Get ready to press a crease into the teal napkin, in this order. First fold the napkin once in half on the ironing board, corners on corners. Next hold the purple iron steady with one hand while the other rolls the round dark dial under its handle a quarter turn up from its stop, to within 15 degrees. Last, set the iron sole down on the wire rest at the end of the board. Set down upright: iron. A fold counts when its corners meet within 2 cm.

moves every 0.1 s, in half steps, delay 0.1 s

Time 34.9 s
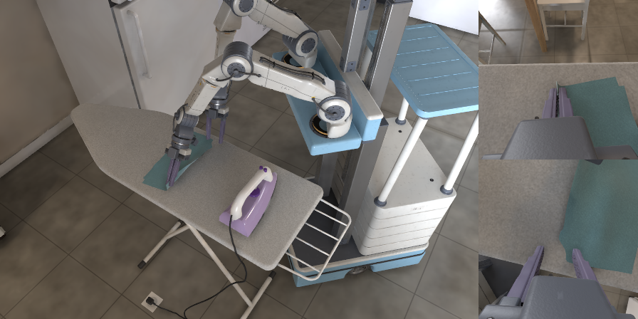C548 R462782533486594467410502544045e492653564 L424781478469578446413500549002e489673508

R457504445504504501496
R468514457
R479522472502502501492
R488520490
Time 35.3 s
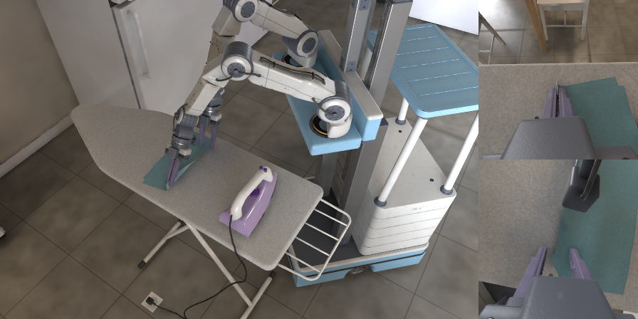C548 R455782524485594470411501546036e491656559 L424781478469578446413500549002e489673508

R488510498499502502492
R489502504
R488498505500500500492
R489500507
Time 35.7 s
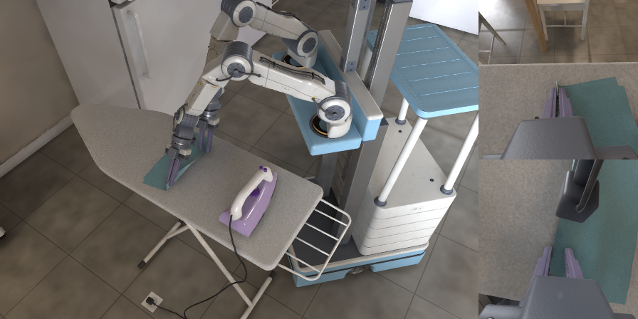C548 R453785522484594470412500547020e490659558 L424781478469578446413500549002e489673508

R490500505
R495500503
hold
hold
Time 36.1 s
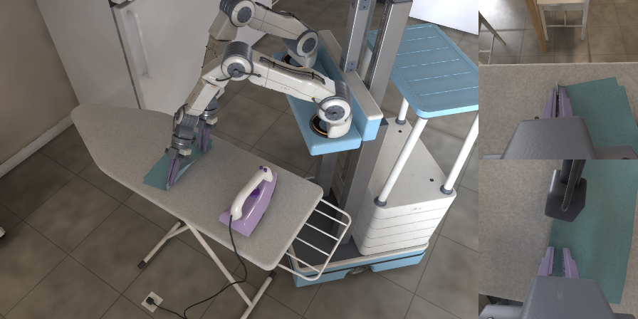C548 R451785523485594470411500546012e489659559 L424781478469578446413500549002e489673508

hold
R500500500500500500497
R497500503
R495500503500500500497
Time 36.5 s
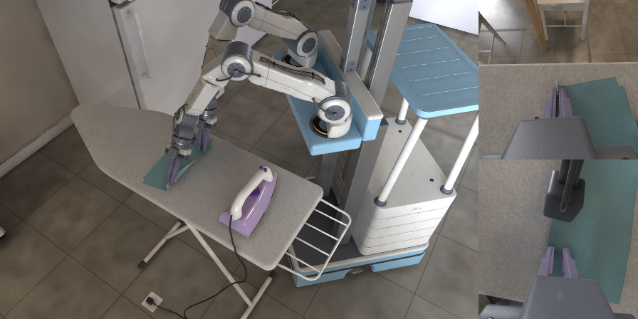C548 R451785523485594470411500546008e489659559 L424781478469578446413500549002e489673508

R495500503
hold
hold
hold
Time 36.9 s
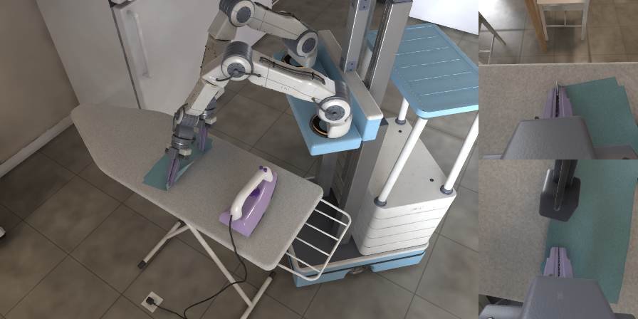C548 R450785524485594470411500546000e489659559 L424781478469578446413500549002e489673508

L503502500500500500524
L507504498501500498528
L512506495
R499496502 L516508490
R499482504 L522510487
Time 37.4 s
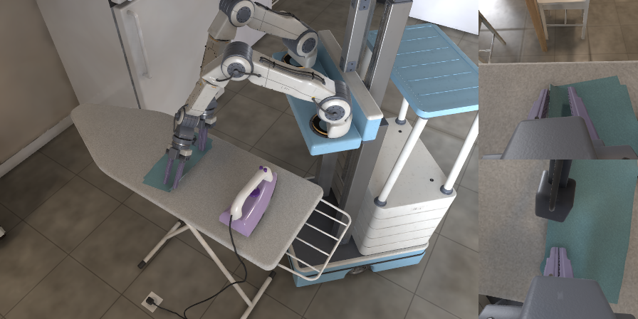C548 R450785524485594470411500546000e488659559 L425782478470579446413500549030e489673508

R495466512 L527512484
R484466534 L529512485
R472478558 L524510487
R464492574 L515508492
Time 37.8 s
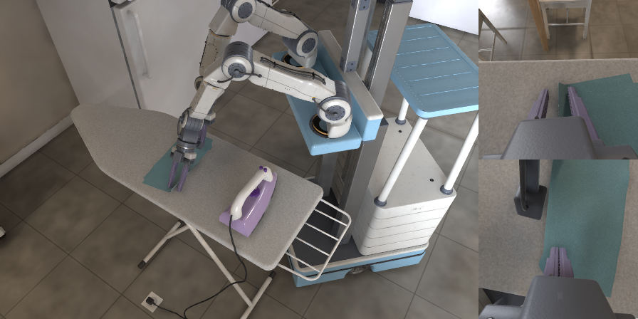C548 R449781526485594470411500546000e490656562 L430784475470579447413500549030e489672506

R460496581 L507502495
R460498581 L504490498
R461498580 L499476502500500500493
R466498568 L488462508
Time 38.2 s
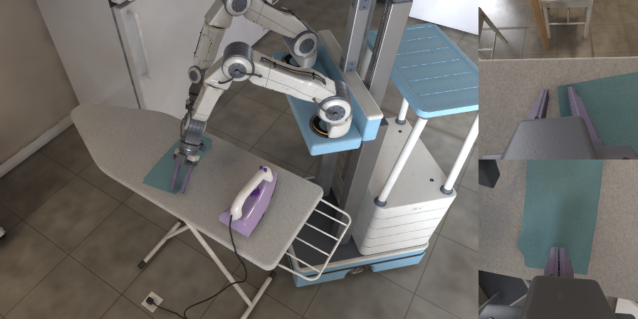C548 R442779539485594470411501546000e486656571 L432784474470579447413500549030e489672506

R472498552 L470456517500500500489
R484500531 L444460532
L424470543500500500495
L408486553
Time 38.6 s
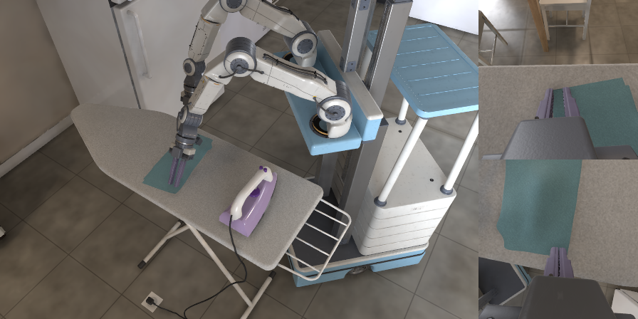C548 R437779549485594470411501546000e484656577 L427777476469579447413500549014e491669507

L400496557
L404504555
L409504552499500502491
L428502541
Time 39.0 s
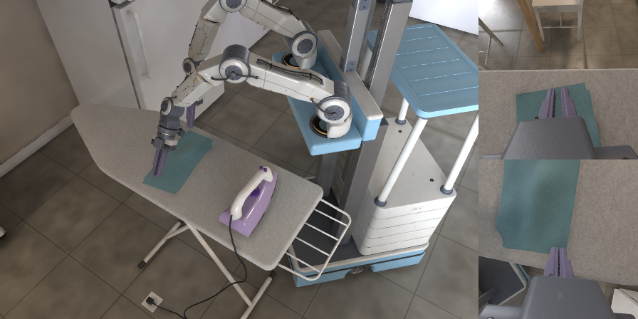C548 R437779550485594470411500546000e484656578 L411776486470579446413500549009e487680512

L447502531
L472500518502502501500
L486500507
hold
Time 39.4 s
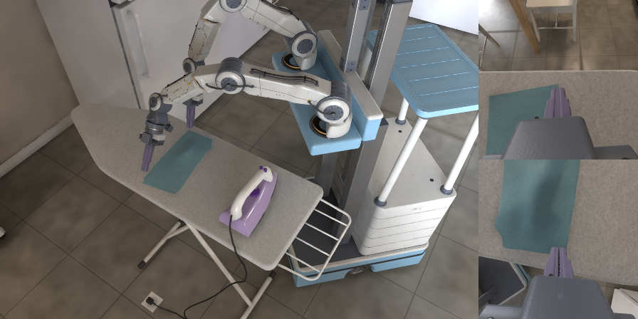C548 R437779550485594470411500546000e484656577 L400777492470579446413500549000e484692515

hold
hold
R498510499 L494512498495500503500
R496520499499500502500 L487524497490500505500
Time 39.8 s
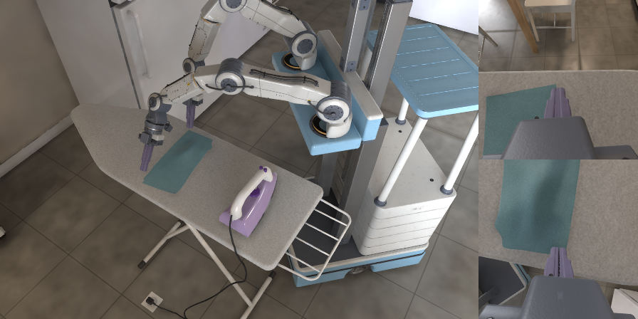C548 R437779550485594470411500546000e484656577 L400777492469579447413500550000e483692515

R494526498 L484534497488500505500
R496524499 L487534497490500505500
R498522499 L491530498
R500520500 L496528499
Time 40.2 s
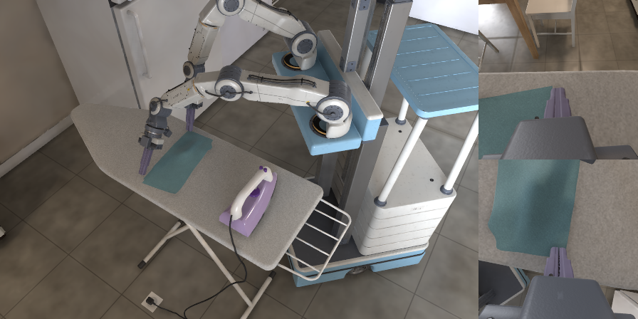C548 R436783549484594470411500546000e482659577 L398782491467575442413500549000e482700516

L498518499
L500508500
L500502500
R500500500
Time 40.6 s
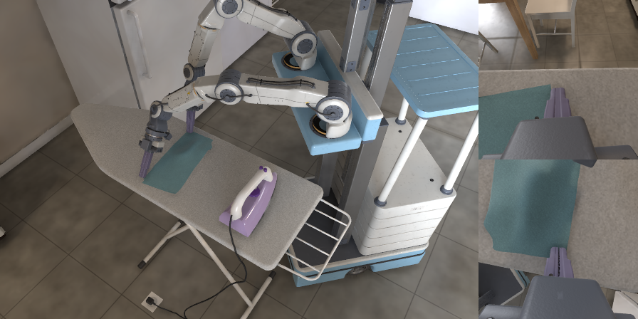C548 R436786549484594470411500546000e480661577 L397785491467574442413500550000e482703516

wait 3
R500502500 L500502500
R498502499 L500504497
R497504495 L498506493
R495504490 L495506490
R493502486 L493506486
R493502484 L494506485
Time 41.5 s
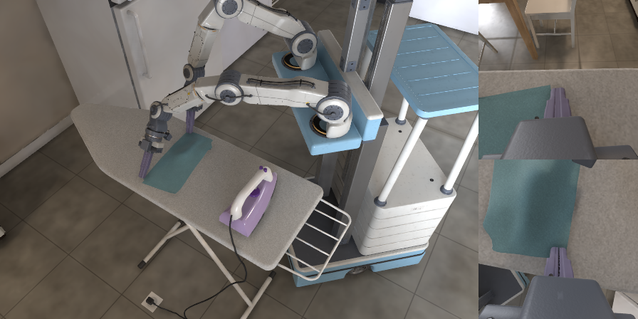C548 R436786549484594470411500546000e480661576 L397785491466574442413500550000e482704516

R493502484 L493504484500498500500
R494504485 L494504482
R493504486 L494504482
R495504488 L496504486
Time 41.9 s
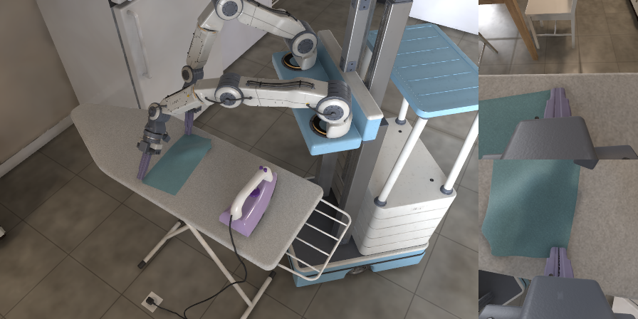C548 R435786547484594470411500546000e480662575 L395785489467574442413500549000e482706515

hold
hold
hold
hold
R498492499
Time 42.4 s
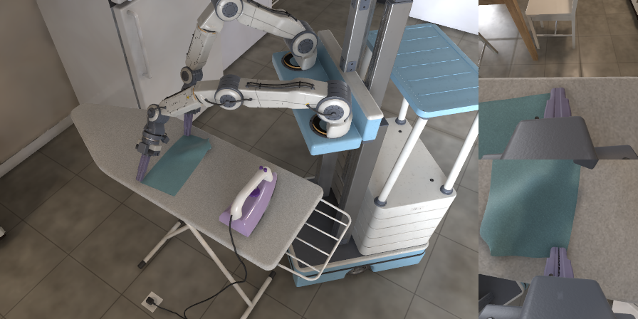C548 R434786545484594470411500546000e480662574 L395785487467574441413500549000e482707514

R498486499
R493482502
R488486505
R482494509 L501504496
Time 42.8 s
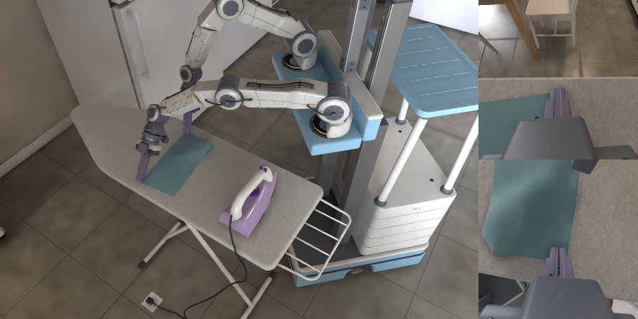C548 R434784545484594470411500546000e481661574 L395785487467574441413500549000e482707514

R481500507
R486502504
hold
hold
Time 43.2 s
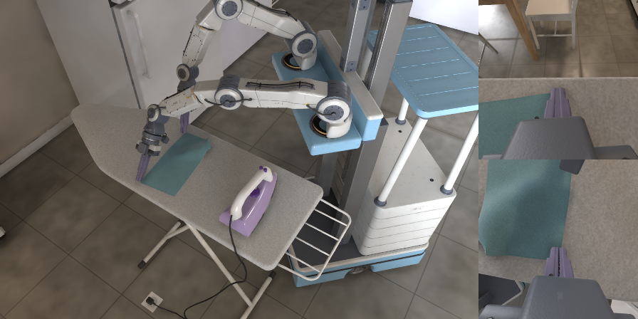C548 R431783546484594470411500546000e480662576 L395785487467574441413500549000e482707514

R498500499
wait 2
R497506503
R494512508
R492514506
R495510503 L501504498
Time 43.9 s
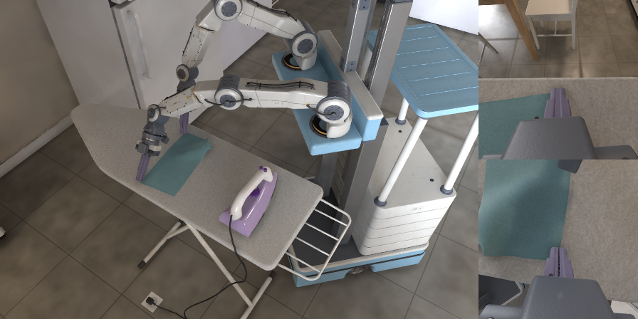C548 R430784547484594470411500546000e479663576 L395785487467574441413500549000e482707514

hold
R500504500
hold
hold
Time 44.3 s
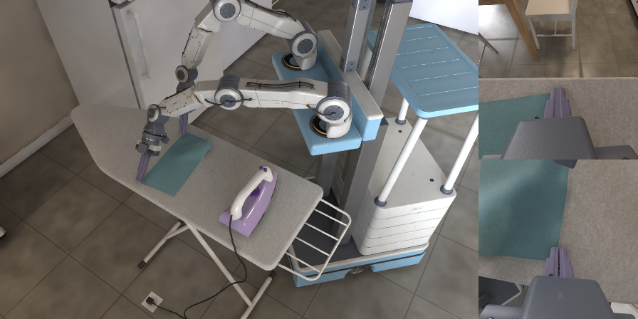C548 R429786547484594470411500546000e478664576 L395785487467574441413500549000e482707514

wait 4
R505502497
R509504492
R515504489
R516504487
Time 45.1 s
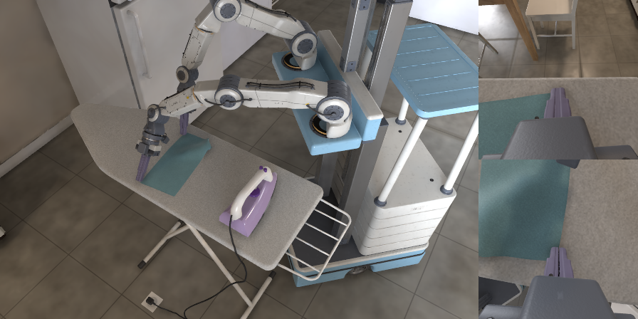C548 R430786547484594470411500546000e479664576 L395785487467574441413500549000e482707514

R517504486
R517504486
hold
hold
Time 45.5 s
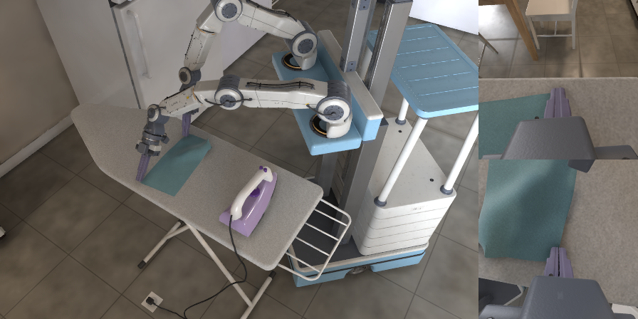C548 R433786545484594470411500546000e479663574 L395785487467574441413500549000e482707514

R504504498
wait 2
R504504498
R509502492
R516502487
R520502486
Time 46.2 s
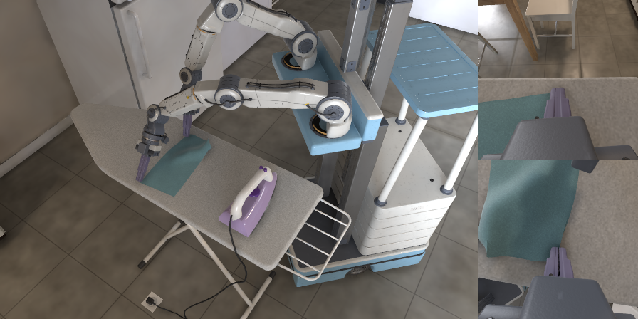C548 R434786544484594470411500547000e480663574 L395785487467574441413500549000e482707514

R521502484
R521502484
R521502484
R521502484
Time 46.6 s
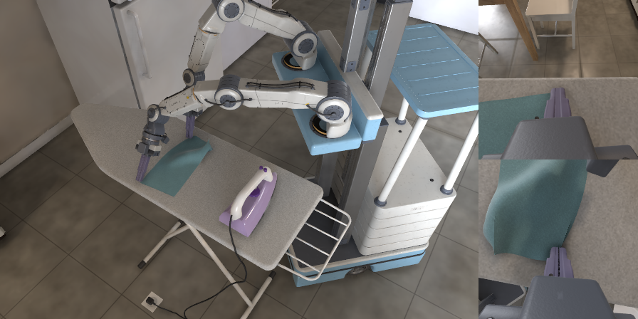C548 R437786542484594470411500546000e481662572 L395785487467574441413500549000e482707514

R520502486
R515502489
hold
hold
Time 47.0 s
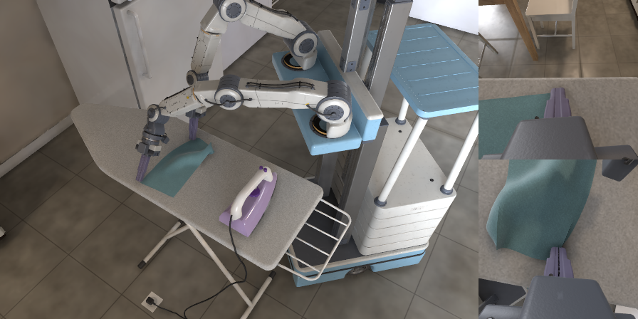C548 R440786539484594470411500546000e482661570 L395785487467574441413500549000e482707514

hold
L500490497
L503476497
L513456500
L525448505
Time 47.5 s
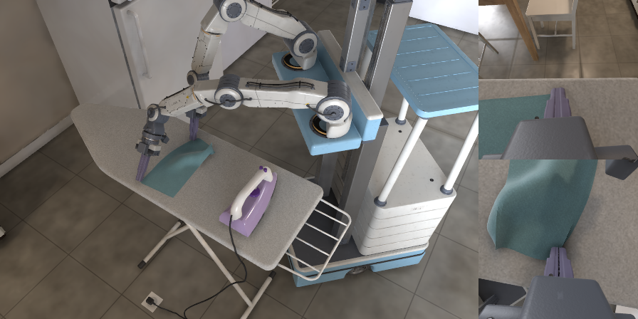C548 R440786539484594470411500546000e483661570 L395784487467574441413500549000e482705514

L523458507
hold
hold
hold
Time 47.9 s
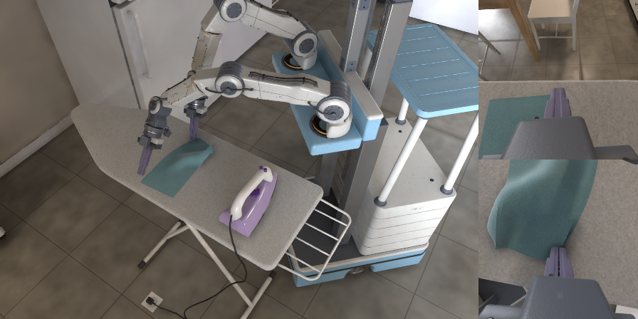C548 R441786539484594470411500546000e483661570 L398777487467574442413500549000e483694514

hold
R497502503
R492502509
R486502517
R481502523
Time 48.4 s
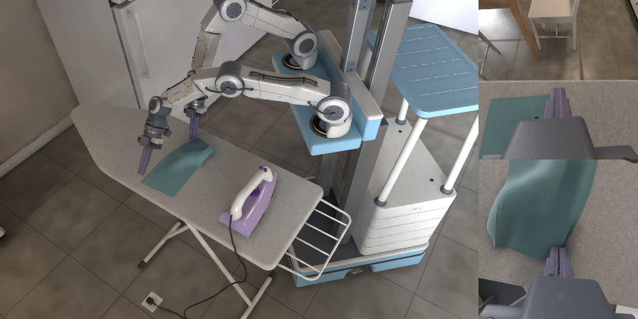C548 R440786539484594469411500546000e482661570 L398777487467574441413500549000e483694514

R478502529
R478502529
R477502530
R477502530
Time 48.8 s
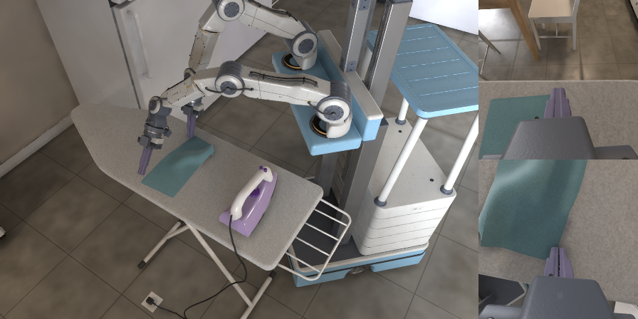C548 R437786543484594469411500546000e481662573 L398777487467574441413500549000e483694514

R478502529
R480502527
R482502524
R485502521
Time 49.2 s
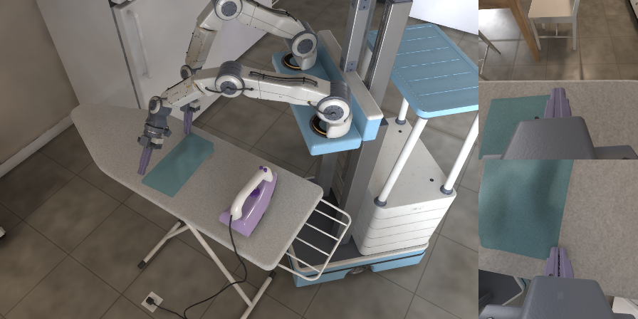C548 R433786548484594469411500546001e479663576 L398777487467574441413500549000e483694514

R487502515
hold
hold
hold
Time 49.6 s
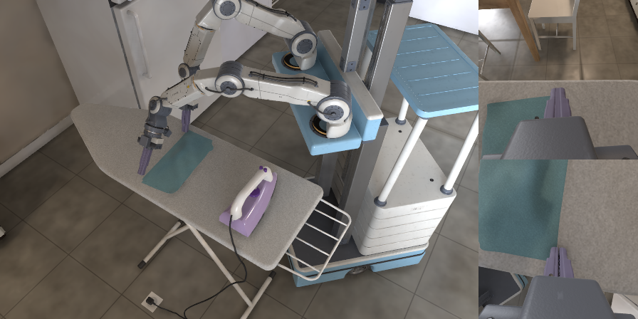C548 R431786551484594469411500546001e479663578 L398777487467574441413500549000e483694514

hold
L508518506
L514536514500502500500
L515548516
L509542511
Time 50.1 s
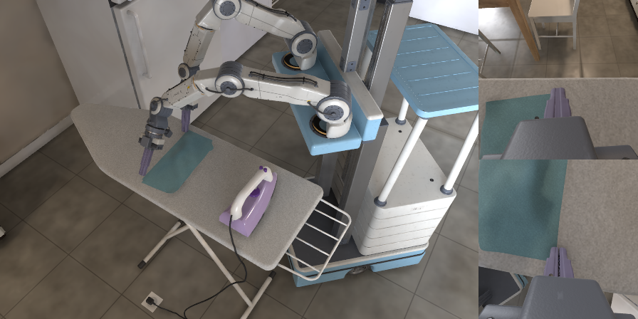C548 R431786551484594469411500546001e479663578 L399779488467574442413500549000e483695515

L505528504
hold
hold
hold
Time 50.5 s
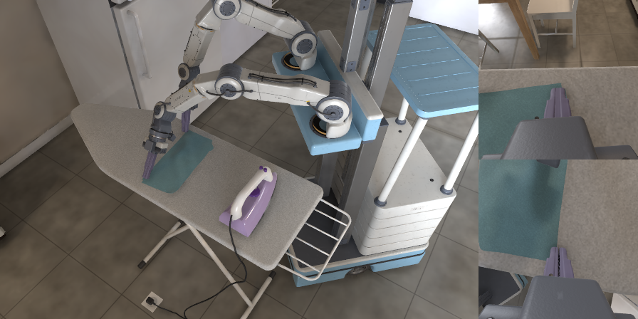C548 R431786551484594469411500546001e479663578 L401785490467574442413500550000e483698516

hold
R503502497503500505500 L500502500
R504502493505500510529
R502500488508500512500 L500504497
R500500484507500511500 L500506494
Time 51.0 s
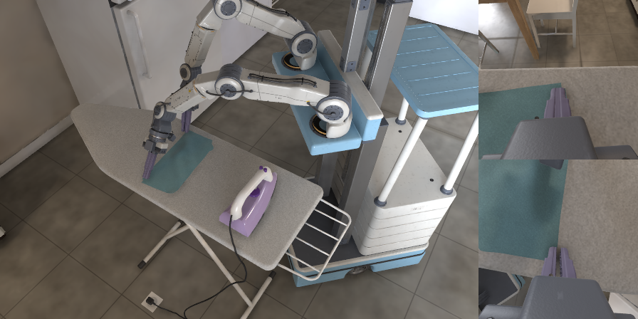C548 R432786550481594471411496546021e479663577 L401785490466574442413500550000e483698516

R509502477506500508500 L499504492
R520502470 L501504490
R530504465
R531504463
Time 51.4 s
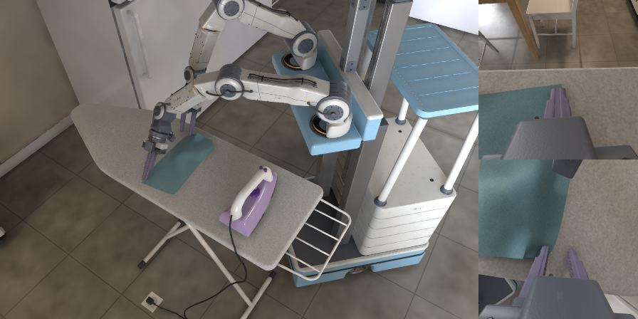C548 R433785547477594474412491546029e481661574 L400785489466574442413500550000e483698516

R532502462
R532502462
R530502465
R525502471
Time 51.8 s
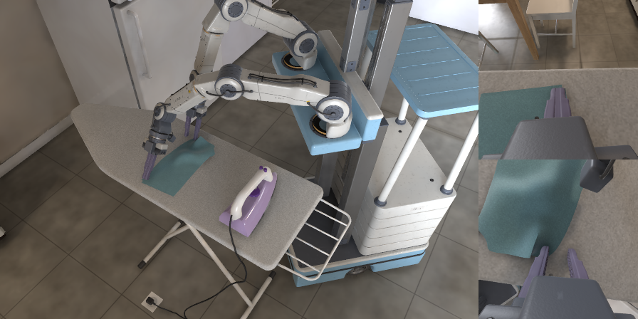C548 R439785540477594474412491546029e484660569 L400785489466574442413500550000e483698515

R517502480
hold
hold
hold
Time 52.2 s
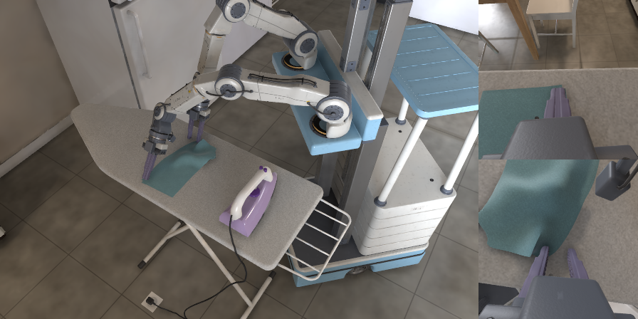C548 R441785538477594474412491546029e485659566 L400785489466574442413500550000e483698515

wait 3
R500494497498500499500
R501488493497500497500
R501486483495500496500
R504490474497500495500
